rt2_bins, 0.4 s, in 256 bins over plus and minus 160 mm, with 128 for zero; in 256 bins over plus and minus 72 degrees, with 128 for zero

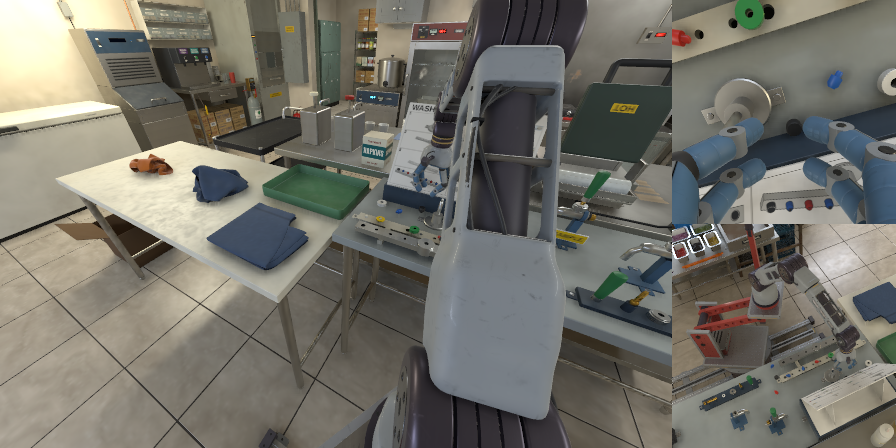R 745 -492 999, 4 -4 -100, 97 26 3, 30, tips 18 -23 147, 18 23 146, -18 23 146, -18 -23 147. Base. Head -31 37. Camera 289 145 1388, 69 -41 -60, -52 -86 0

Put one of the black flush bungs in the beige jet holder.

0 142 131 90 133 133 149 195 128 128 128 128 128 128 128 128 128 128 128 128 128 128 128 128 128
